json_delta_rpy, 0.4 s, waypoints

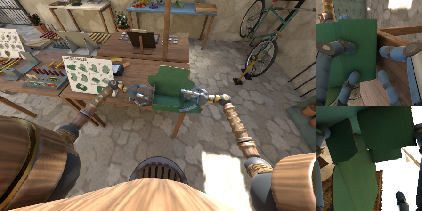R 645 -132 911, 18 97 -15, -43 21 88, 195, tips 0 -110 178, 114 0 177, 0 113 177, -114 0 177. L 636 139 861, -2 -92 -40, -70 29 -65, 70, tips 0 43 179, 52 0 181, 0 -47 179, -42 0 179. Base. Camera 104 9 1541, 56 6 -83, 10 -99 0

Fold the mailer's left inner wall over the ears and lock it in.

{"right": {"position": {"x": -0.6, "y": 4.2, "z": -6.5}, "rotation": {"roll": 0.5, "pitch": 1.0, "yaw": 0.8}, "thumb": {"thumb_x": 0.0, "thumb_y": -16.4, "thumb_z": -7.2}, "index": {"index_x": -3.2, "index_y": -1.5, "index_z": 1.5}, "middle": {"middle_x": 0.0, "middle_y": -0.3, "middle_z": 0.9}, "ring": {"ring_x": 1.9, "ring_y": 1.9, "ring_z": 0.9}}, "left": {"position": {"x": 5.7, "y": 2.4, "z": -10.5}, "rotation": {"roll": 7.9, "pitch": 0.4, "yaw": -0.2}, "grip": 0.41, "thumb": {"thumb_x": 0.0, "thumb_y": -0.6, "thumb_z": -0.4}, "index": {"index_x": -7.7, "index_y": 0.2, "index_z": -1.0}, "middle": {"middle_x": -1.8, "middle_y": -9.9, "middle_z": 3.9}, "ring": {"ring_x": 0.3, "ring_y": 0.0, "ring_z": 0.3}}, "base": {"forward": -0.3, "left": -0.2, "turn_left": 0.0}}
